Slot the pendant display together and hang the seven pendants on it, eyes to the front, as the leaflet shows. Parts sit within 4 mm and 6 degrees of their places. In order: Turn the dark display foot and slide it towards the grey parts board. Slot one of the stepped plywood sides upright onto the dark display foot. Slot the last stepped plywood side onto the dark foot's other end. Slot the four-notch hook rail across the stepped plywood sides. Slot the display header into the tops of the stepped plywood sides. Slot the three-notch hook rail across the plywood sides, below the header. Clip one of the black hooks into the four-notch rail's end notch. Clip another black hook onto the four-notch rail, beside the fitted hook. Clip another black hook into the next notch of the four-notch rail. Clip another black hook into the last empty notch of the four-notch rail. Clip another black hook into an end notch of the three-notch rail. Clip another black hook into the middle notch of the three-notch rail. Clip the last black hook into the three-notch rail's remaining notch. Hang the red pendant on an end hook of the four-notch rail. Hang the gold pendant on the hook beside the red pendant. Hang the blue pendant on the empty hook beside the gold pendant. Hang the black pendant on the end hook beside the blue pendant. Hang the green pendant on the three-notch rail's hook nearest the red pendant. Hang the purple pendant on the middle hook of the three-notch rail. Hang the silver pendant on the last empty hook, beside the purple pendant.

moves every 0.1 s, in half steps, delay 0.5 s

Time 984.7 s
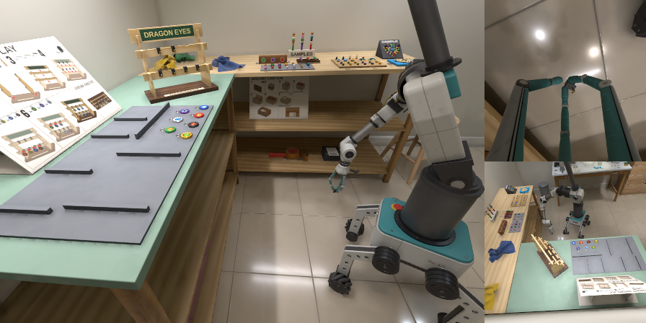C536 R641756522494600497418493444014t500487700i512506699m489506699e700612530

Ri494499498
hold
hold
hold
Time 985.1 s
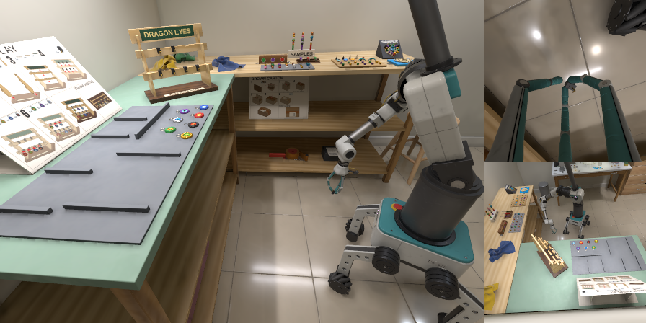C536 R634749511494600497417493444014t500487700i512506700m488506699e700613530

hold
R498492499i494500499
R497482501e508496488
R496470502502500501500m506500499e515490481
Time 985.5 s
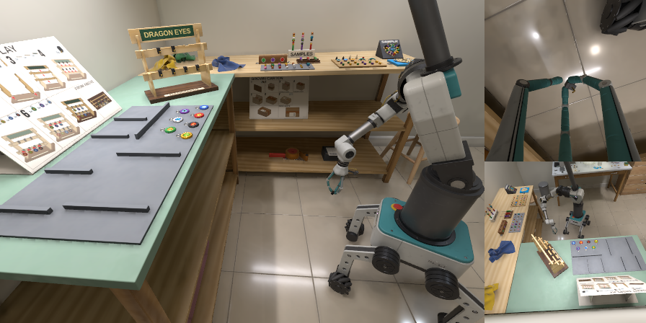C536 R633747510494600496417493444013t500487700i512506699m488507700e700613530

R496458502e519482472
R496450502e520472470
R496438502502500501500m506499498e520464470
R497428501i494499498e522458471
R497424501e522454474
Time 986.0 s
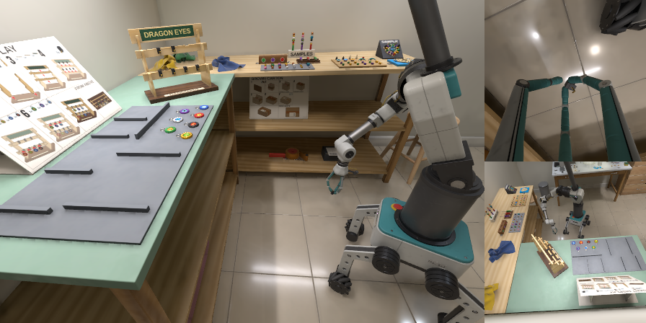C536 R632746510494600496418493444014t500487700i511507700m488507700e701612529

R500430500m506499498e520456475
R501436498500500500500e516456477
R498442499m507499498e511458476
R499442497i494498498e509458477
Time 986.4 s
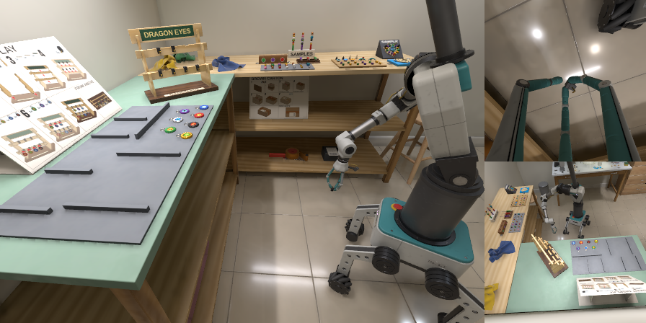C536 R631738511493600497418493444014t500487700i512507700m488507700e704607525

R500438500e510456478
R501440498e510456478
R501438498i493499498e509454480
R501440498e507456478
